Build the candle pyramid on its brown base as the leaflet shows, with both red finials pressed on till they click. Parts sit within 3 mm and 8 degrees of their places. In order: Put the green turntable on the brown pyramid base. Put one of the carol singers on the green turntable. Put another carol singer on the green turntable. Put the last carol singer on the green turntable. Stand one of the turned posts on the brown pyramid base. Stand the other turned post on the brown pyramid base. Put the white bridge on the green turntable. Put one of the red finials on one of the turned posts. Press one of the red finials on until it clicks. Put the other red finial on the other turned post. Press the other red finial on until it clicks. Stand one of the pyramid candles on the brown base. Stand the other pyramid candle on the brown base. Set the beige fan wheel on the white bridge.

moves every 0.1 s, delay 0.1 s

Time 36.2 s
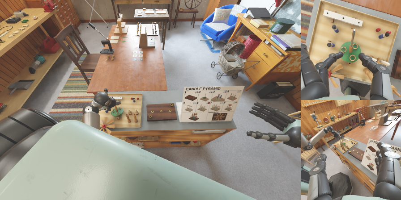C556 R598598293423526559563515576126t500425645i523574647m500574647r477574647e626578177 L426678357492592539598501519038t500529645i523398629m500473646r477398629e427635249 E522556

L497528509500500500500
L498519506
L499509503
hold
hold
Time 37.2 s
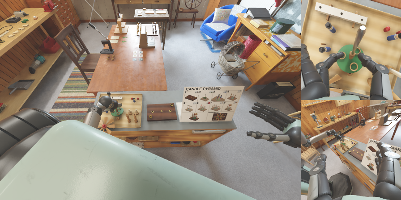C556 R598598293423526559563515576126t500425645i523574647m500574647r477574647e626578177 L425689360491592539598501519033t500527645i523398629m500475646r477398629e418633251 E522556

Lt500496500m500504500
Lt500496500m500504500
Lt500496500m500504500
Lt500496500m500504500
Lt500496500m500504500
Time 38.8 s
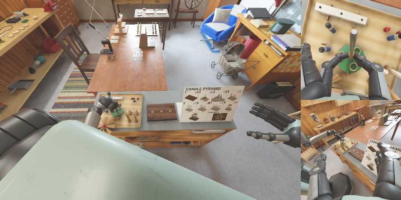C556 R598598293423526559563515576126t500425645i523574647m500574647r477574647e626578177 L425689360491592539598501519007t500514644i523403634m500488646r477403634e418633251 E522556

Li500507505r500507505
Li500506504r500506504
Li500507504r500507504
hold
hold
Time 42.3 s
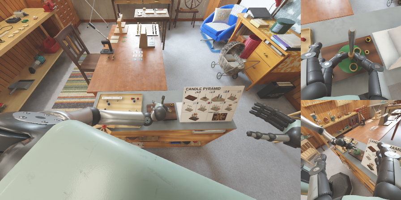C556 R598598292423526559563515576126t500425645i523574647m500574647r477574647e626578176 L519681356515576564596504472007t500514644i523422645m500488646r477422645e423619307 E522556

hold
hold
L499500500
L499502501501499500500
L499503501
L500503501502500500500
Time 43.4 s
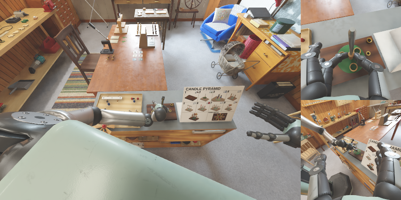C556 R598598292423526559563515576126t500425645i523574647m500574647r477574647e626578176 L519684357515574565596505472007t500514644i523422645m500488646r477422645e425619308 E522556

L499503499
L499504499
L499504499
L499504499
L499504500
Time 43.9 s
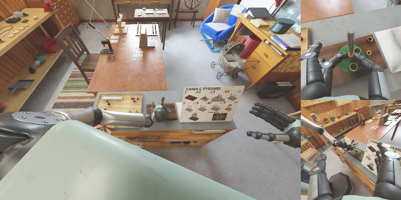C556 R598598292423526559563515576126t500425645i523574647m500574647r477574647e626578176 L519686357515574565596505472007t500514644i523422645m500488646r477422645e425620307 E522556

L499504500
L499503500
hold
L499499499
hold
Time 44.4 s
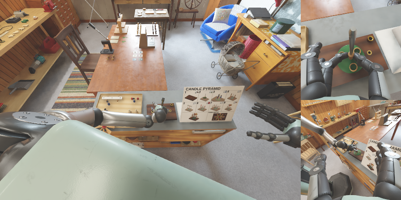C556 R598598293423526559563515576126t500425645i523574647m500574647r477574647e626578177 L519688358515574566596505472007t500514644i523422645m500488646r477422645e426621307 E522556

hold
hold
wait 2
Lt500487494m500522489
L498500500t500495498m500509497
Lt500501500m500500501
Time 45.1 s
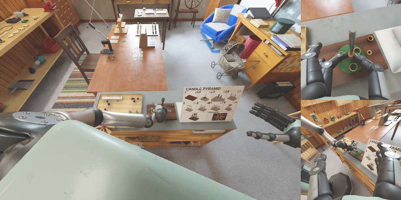C556 R598598293423526559563515576126t500425645i523574647m500574647r477574647e626578176 L519688357515574565596505472008t500514644i523422645m500488646r477422645e426621306 E522556

Lm500499500
L499500499t500501500
Lm500500499
Lt500503500m500498499
Lt500507500i500493497m500493500r500493497
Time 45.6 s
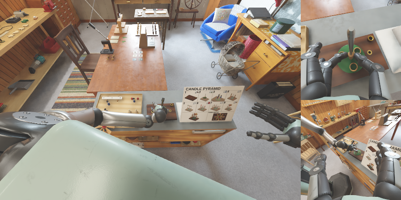C556 R598598293423526559563515576126t500425645i523574647m500574647r477574647e626578176 L519688357515574565596505472012t500516644i523422645m500486646r477422645e426621306 E522556

Lt500509500i500486493m500491500r500486493
Lt500506501i500486492m500494501r500486492
Li500487491r500484489
Li500489492
Li500490492r500491493
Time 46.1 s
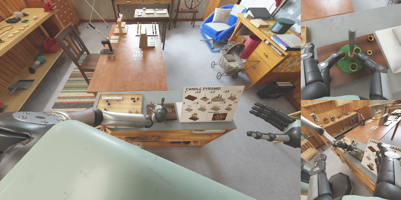C556 R598598292423526559563515576126t500425645i523574647m500574647r477574647e626578176 L519688357515574565596505472028t500524645i523406636m500478647r477405635e426621306 E522556

Lr500495496
Li500497497r500497497
hold
Li500499499r500499499
L498498499
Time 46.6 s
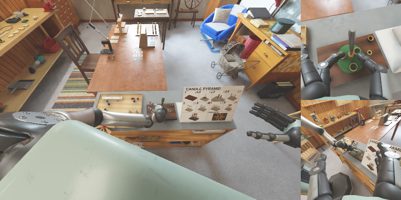C556 R598598292423526559563515576126t500425645i523574647m500574647r477574647e626578176 L519688357515574565596505472028t500524645i523398629m500478647r477398630e426621306 E522556

L495490493501499500500
L490481487t500501500m500499500
L479473488500498499500t500502500m500498500
L467468492500496499500
L460473496500495500500
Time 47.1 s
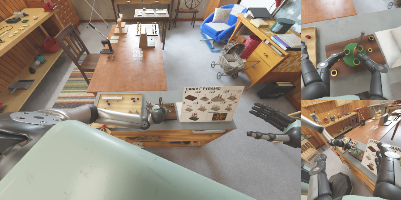C556 R598598292423526559563515576126t500425645i523574647m500574647r477574647e626578176 L512679353514574566597505475030t500525645i523398629m500477647r477397629e421617309 E522556

L456483498500494500500e470477510
L452494500501494499500
L448503501501494499500
L447508501500494499500
L447508501500494499500e465485484
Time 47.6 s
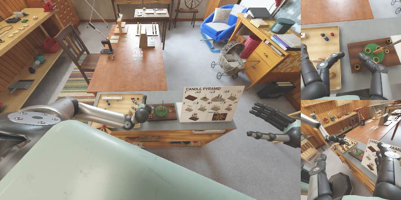C556 R598598292423526559563515576126t500425645i523574647m500574647r477574647e626578176 L487674353508573568599504485032t500526645i523398629m500476647r477397629e403606312 E522556

L447509501501494500500e467482487
L447509502501494500500e469481485
L448509501500493499500e469483479
L447508501500493499500e471481480
L447508501501494499500e475477486
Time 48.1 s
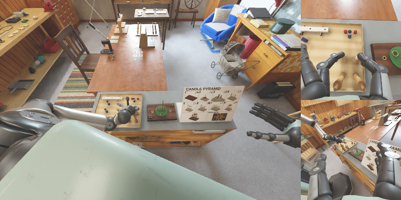C556 R598598293423526559563515576126t500425645i523574647m500574647r477574647e626578176 L458679354500573569600502497032t500526645i523398629m500476647r477397629e384596302 E522556

L448508502501494499500
L449508502500494499500
L450508501500494500500
L457507501500495500500
L464506501500496499500
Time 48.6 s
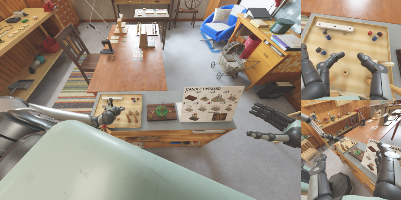C556 R598598293423526559563515576126t500425645i523574647m500574647r477574647e627578177 L431683355493572569600501508032t500526645i523398629m500476647r477397629e373584296 E522556

L467505500500497499500
L466505500501496500500
L464506501501495500500
L462507502500495499500
L468510501e496510468
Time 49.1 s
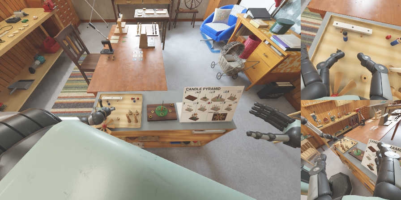C556 R598598293423526559563515576126t500425645i523574647m500574647r477574647e627578177 L411687356489572569599500516032t500526645i523398629m500476647r477397629e367583282 E522556

L477513501501498500500e501514478
L488509501e504514486
L496504500e503509491
hold
L500500499500499500500
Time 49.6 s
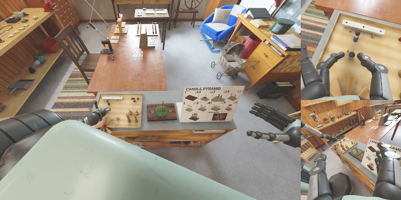C556 R598598293423526559563515576126t500425645i523574647m500574647r477574647e627578177 L403691357487572569598500518032t500526645i523398629m500476647r477397629e367588270 E522556

hold
hold
L501501501
L501504503e504509493
L501508503500501500500e507516487
